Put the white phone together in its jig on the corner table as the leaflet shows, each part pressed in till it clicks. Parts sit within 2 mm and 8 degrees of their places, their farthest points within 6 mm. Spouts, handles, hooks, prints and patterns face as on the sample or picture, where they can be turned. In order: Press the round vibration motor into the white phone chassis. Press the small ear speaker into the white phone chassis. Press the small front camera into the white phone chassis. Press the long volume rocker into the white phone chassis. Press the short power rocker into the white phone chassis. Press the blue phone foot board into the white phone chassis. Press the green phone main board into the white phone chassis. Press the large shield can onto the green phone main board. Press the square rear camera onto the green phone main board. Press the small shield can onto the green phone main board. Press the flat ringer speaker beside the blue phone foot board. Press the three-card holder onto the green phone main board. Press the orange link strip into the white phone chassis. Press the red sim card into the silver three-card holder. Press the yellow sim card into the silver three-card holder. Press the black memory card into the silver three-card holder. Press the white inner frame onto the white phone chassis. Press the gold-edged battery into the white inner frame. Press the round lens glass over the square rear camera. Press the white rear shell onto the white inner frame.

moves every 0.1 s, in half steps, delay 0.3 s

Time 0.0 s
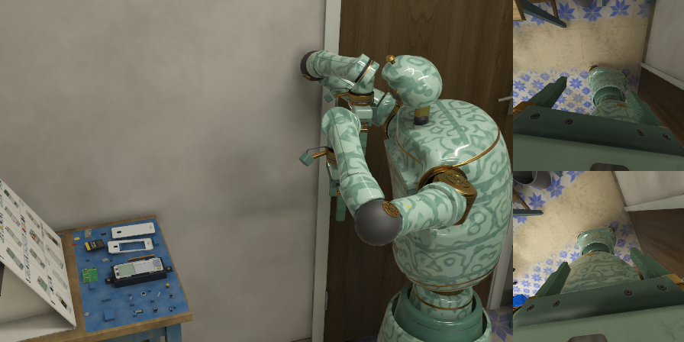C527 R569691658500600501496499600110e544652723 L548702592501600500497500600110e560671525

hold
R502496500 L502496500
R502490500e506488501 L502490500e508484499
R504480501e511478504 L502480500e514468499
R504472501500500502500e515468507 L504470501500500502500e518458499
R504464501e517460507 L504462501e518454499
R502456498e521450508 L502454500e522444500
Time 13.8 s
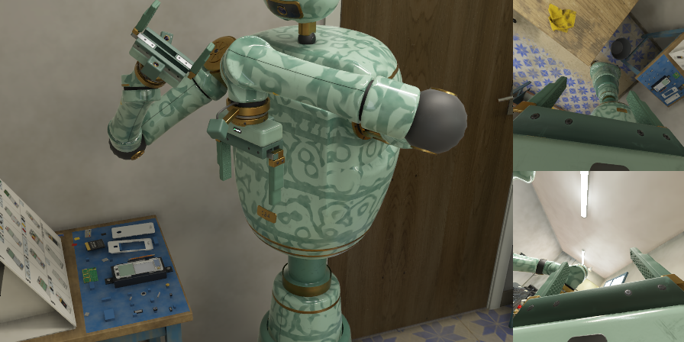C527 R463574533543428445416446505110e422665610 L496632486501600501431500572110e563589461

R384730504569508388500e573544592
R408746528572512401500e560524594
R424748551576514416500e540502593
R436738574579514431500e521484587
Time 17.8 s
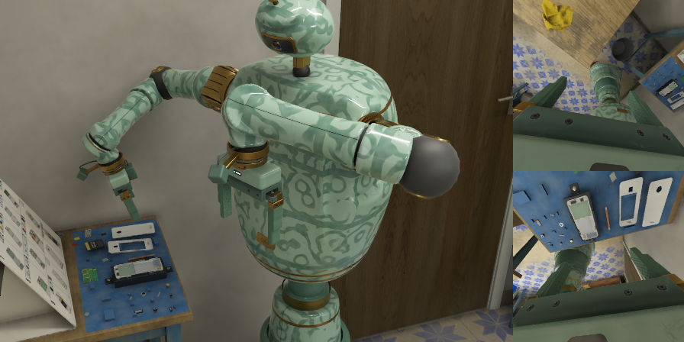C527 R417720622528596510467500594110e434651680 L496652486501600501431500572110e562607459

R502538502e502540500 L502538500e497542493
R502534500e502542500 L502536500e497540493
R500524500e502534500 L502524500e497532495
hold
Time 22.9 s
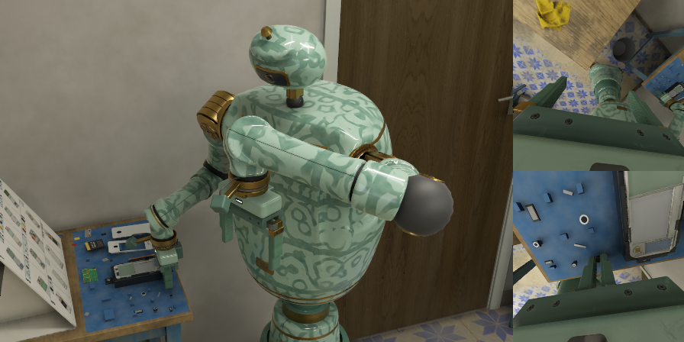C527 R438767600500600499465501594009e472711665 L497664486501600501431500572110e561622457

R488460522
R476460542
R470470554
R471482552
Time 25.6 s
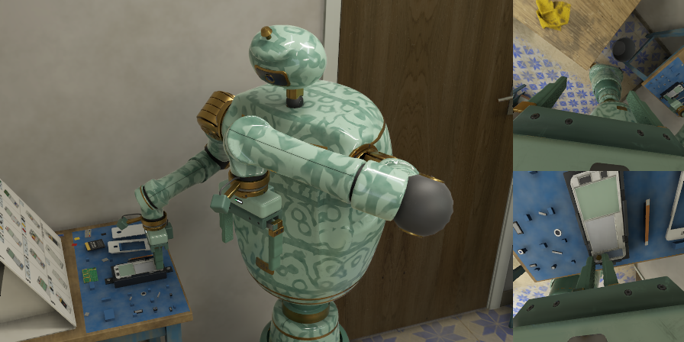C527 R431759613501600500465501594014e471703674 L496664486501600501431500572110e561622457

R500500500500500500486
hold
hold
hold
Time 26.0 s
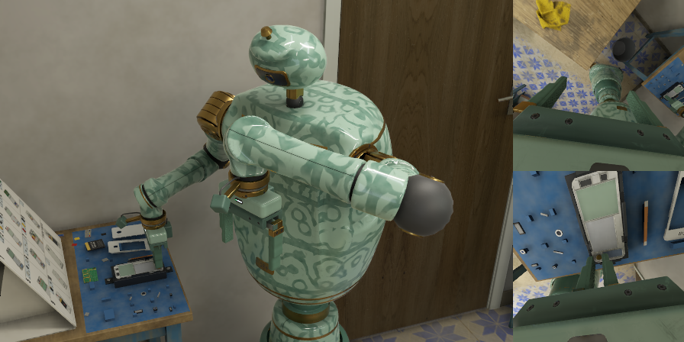C527 R430759613501600500465500594014e471703674 L496664486501600501431500572110e561622457

R500504500
R500516500
R502526500
R502530502
R502530502
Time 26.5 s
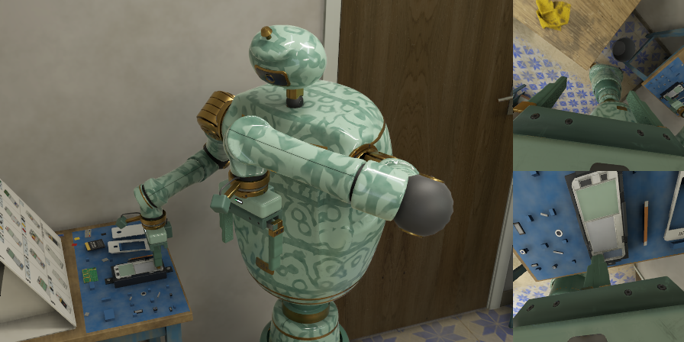C527 R430759613501600500465500594000e471703674 L496664486501600501431500572110e561622457

hold
R502524502
R502512502e509506495
R502504502
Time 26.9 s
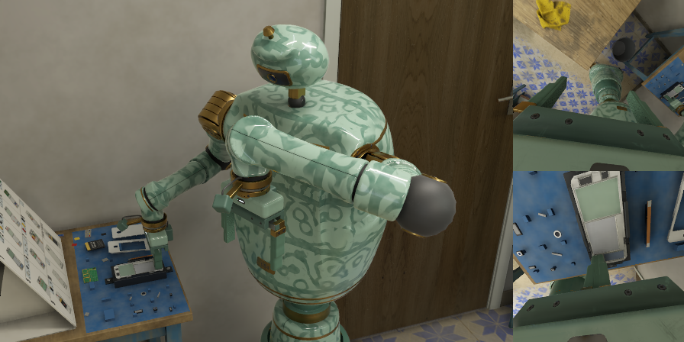C527 R430761613500600500465500594000e472704673 L497664486501600501431500572110e561622457

hold
hold
hold
hold
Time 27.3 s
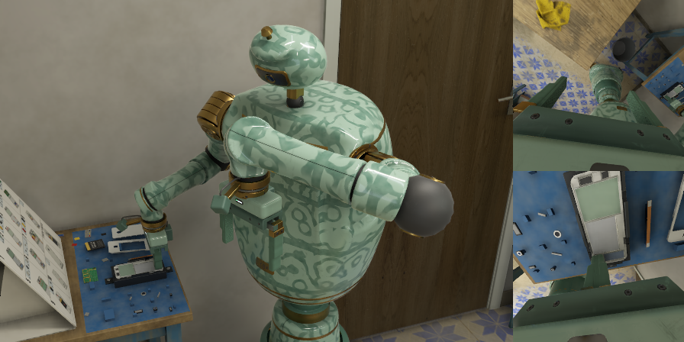C527 R430761613501600500465500594000e472704673 L497664486501600501431500572110e561622457

R500488500
R503476492500502500524
R513478462
R523490427e465534459
R528496410e464548439
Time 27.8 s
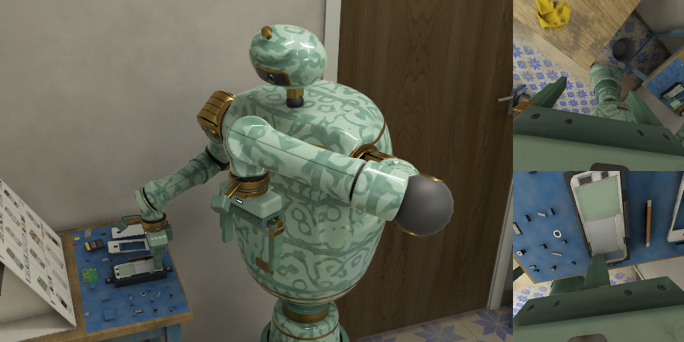C527 R431760613501600500465501594000e472704673 L496664486501600501431500572110e561622457

R531498404500502500500e468550429
R533500406e475548424
R530502410e483546422
R526506423e494538430
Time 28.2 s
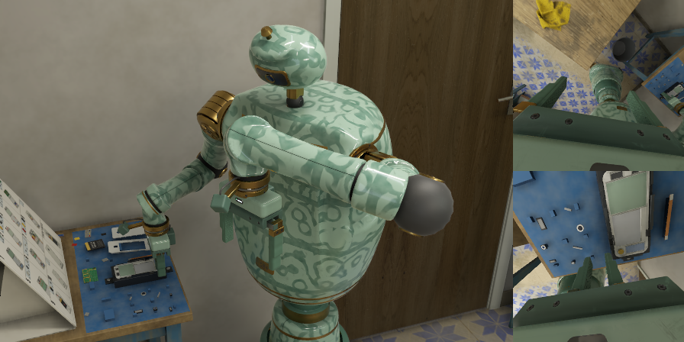C527 R434758601500600500466500594024e465709666 L496664486501600501431500572110e561622457

R521510439e502530443
R515514462498502500500
R508514479
R503508492
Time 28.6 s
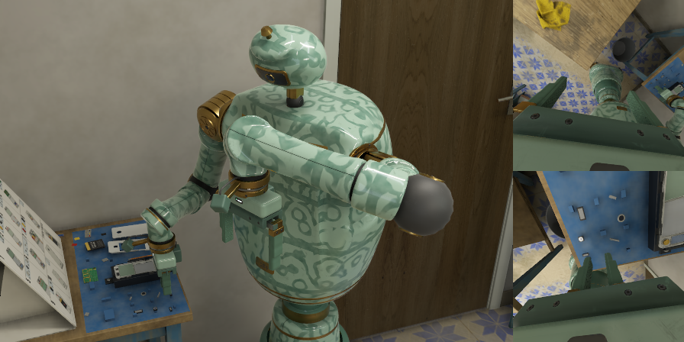C527 R440758583500600501467499594024e461719650 L496664486501600501431500572110e561621457

hold
R500500500
R500500500
hold
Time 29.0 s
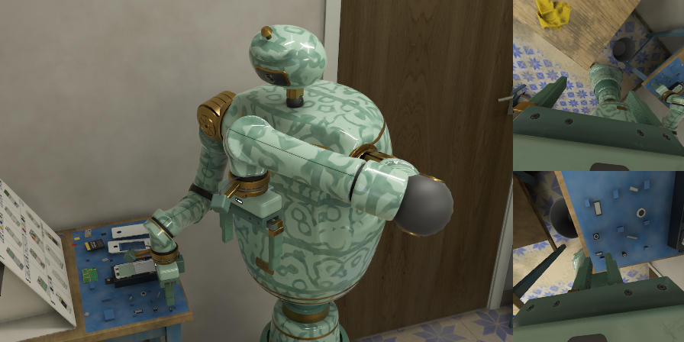C527 R442761577500600500468500595024e462722645 L496664486501600501431500572110e561621457

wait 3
R498516502500498500500
R498532502
R498534502502498500500
R500526502
R500516500
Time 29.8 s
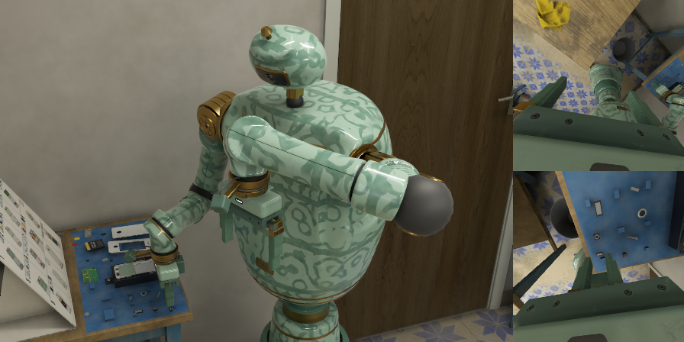C527 R442762577500600500467500595024e463721645 L496664486501600501431500572110e561622457

R502510500
hold
hold
hold
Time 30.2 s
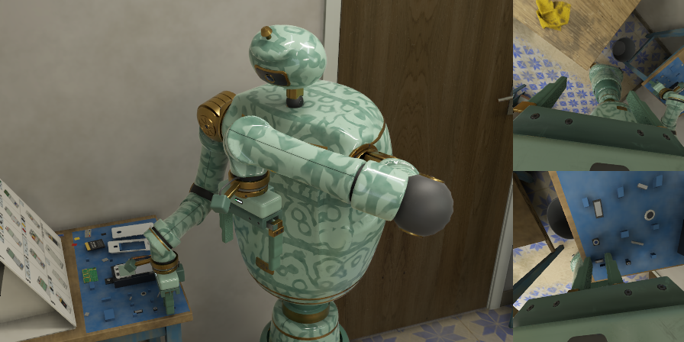C527 R442768577500600501467499594024e463721646 L496664486501600501431500572110e561622457

R500500502500500500488
hold
hold
R500498500
R498486500
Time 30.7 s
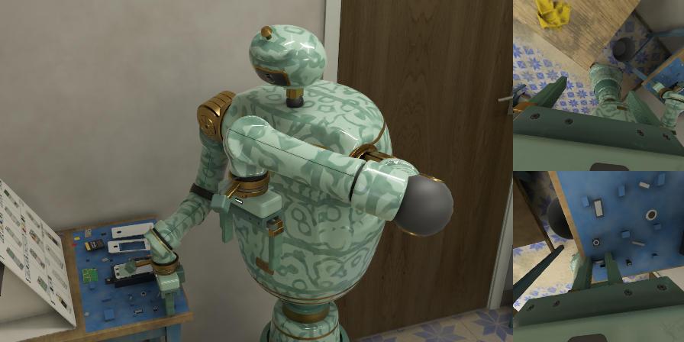C527 R442768577500600500467500594022e463721646 L496664486501600501431500572110e561622457

R496464501
R483448513
R460440529
R439450544
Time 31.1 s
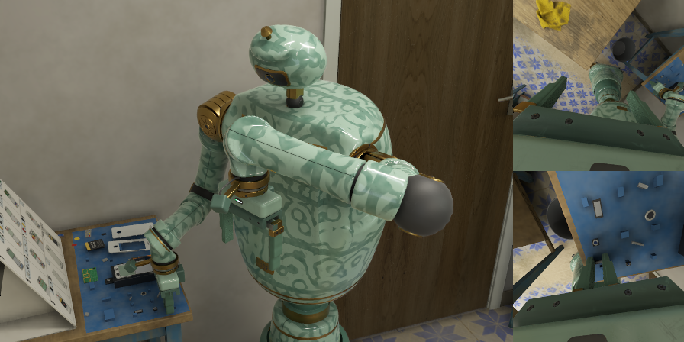C527 R442768577500600501467499594014e463721646 L496664486501600501431500572110e561622457

R425472554e469472539
R418490561e483474538
R418498563e488476534
R418502561500498500500e487478528
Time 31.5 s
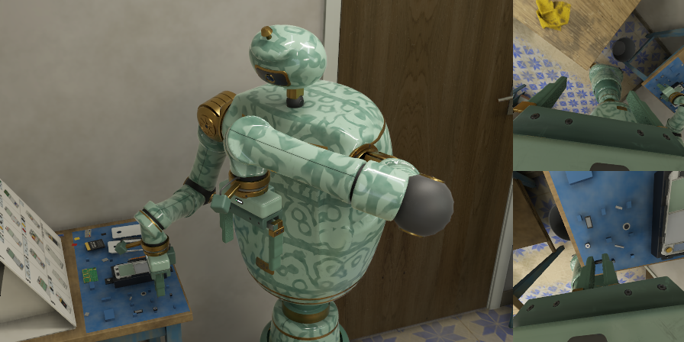C527 R434756583500600500466500594014e457718650 L497664486501600501431500572110e561622457

R420504561e490482523
R427504556e491488515
R439508546e493494507
R456512533e498498500
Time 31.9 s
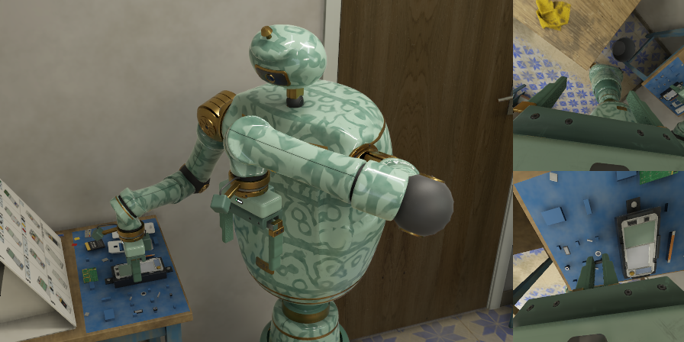C527 R417755595501600500466500594014e454713657 L497664486501600501431500572110e561622457

R474516520e503502496
R488514512e505504495
hold
hold
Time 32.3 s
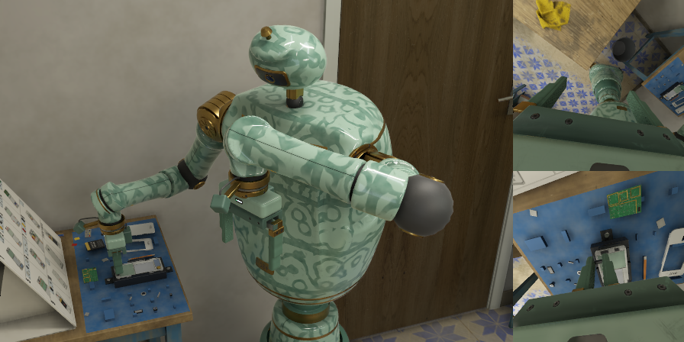C527 R404757605501600500465500594014e452711659 L496664486501600501431500572110e561622457

hold
hold
hold
hold
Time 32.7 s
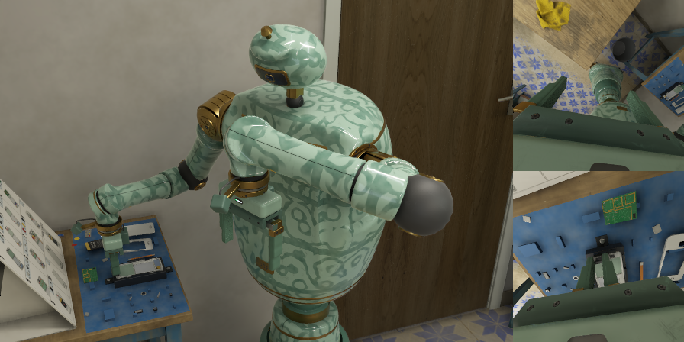C527 R402759606500600500466500594014e453712658 L496664486501600501431500572110e561621457

hold
R502504502
R502508502500502502500
R500510502
R500508502
R500506500
R500502500502500500505
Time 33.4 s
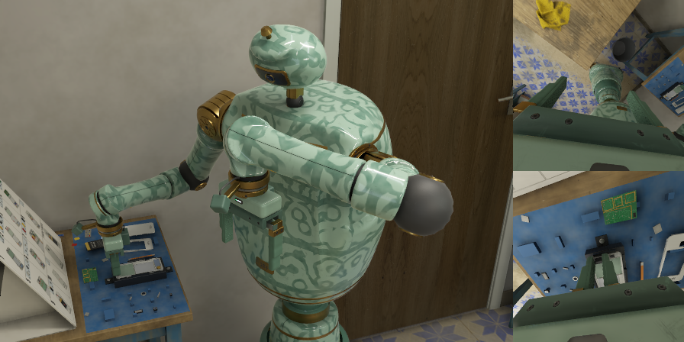C527 R402760606500600500466500594014e454712658 L496664486501600501431500572110e561621457

hold
hold
R500502500
hold
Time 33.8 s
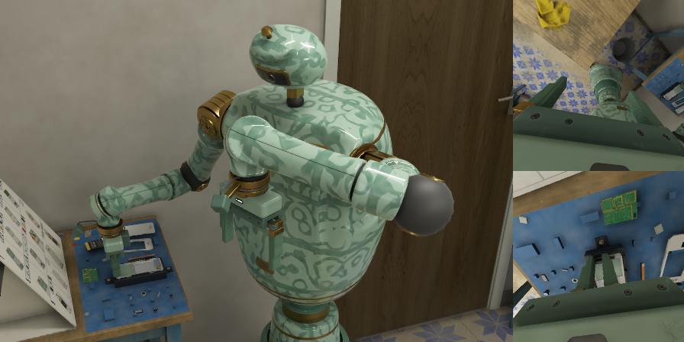C527 R402761607499600501466499594015e454712658 L497664486501600501431500572110e561621457

R500494500
R502486500
R508488503
R513496504
R509500504
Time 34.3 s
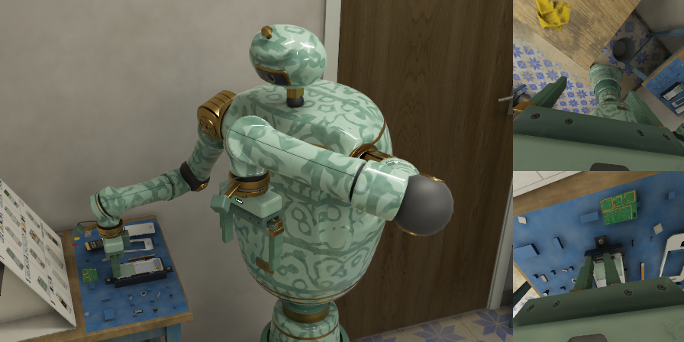C527 R402760607499600501466499594019e454712658 L497664486501600501431500572110e561621457

hold
hold
R502500500500500500480
hold
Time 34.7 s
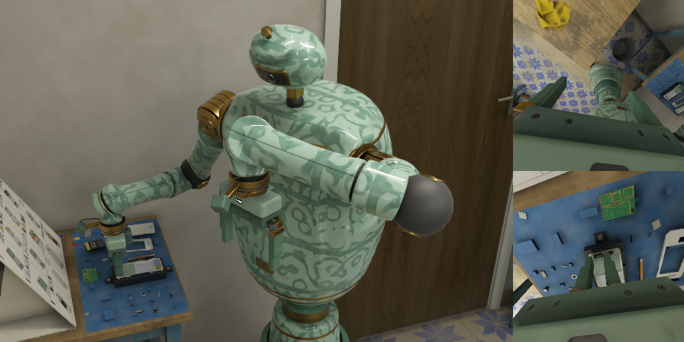C527 R404759607499600501466499594019e455711659 L497664486501600501431500572110e561621457

hold
hold
R500500500
R500510500
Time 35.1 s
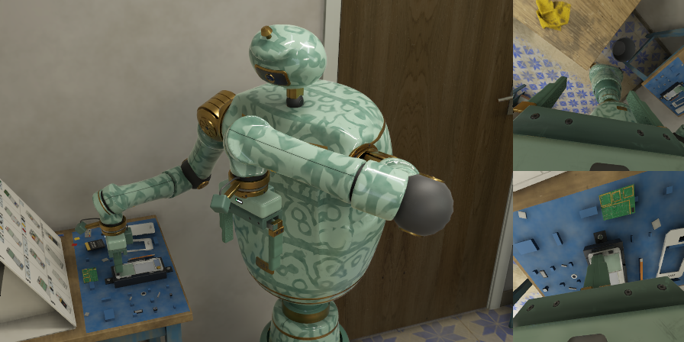C527 R404759607499600501466499594000e455711659 L496664486501600501431500572110e561621457

R500522500
R502528500e515516486
R502532502
R502534502
R502532502
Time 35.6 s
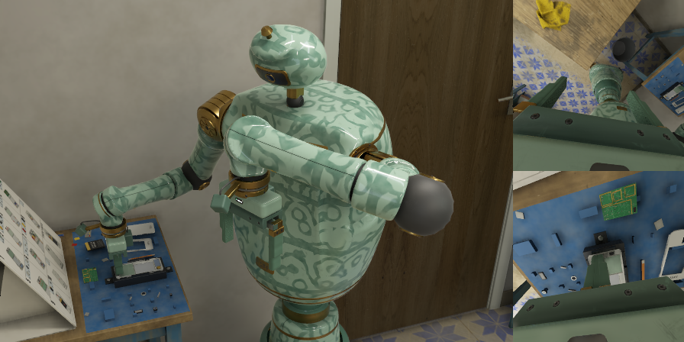C527 R404761607499600501466499594000e455712659 L497664486501600501431500572110e561621457

R502520502
R502508502
R502506502
hold
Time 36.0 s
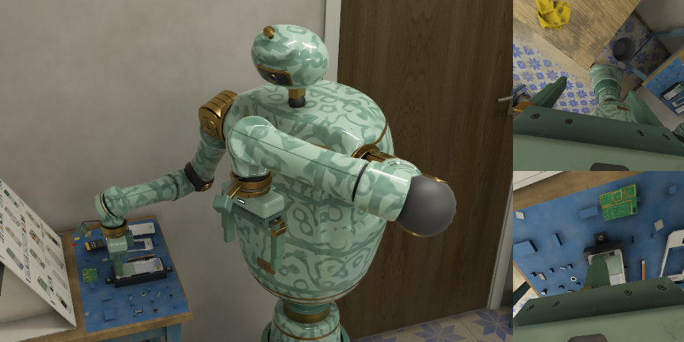C527 R404761607498600501466499594000e456713658 L497664486501600501431500572110e561622457

hold
hold
R504490499500502498500
R511474496500508498517
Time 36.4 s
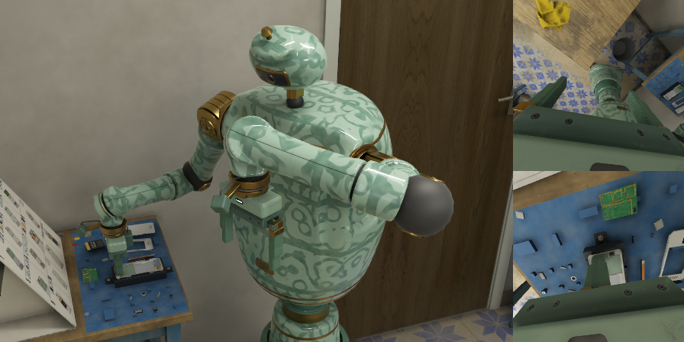C527 R404761607499600501466499594000e456713659 L497664486501600501431500572110e561622457

R535468484500530500500
R562476472500552500500e518504503
R571488466500566500500e529512495
R569496466500570500500e530514491
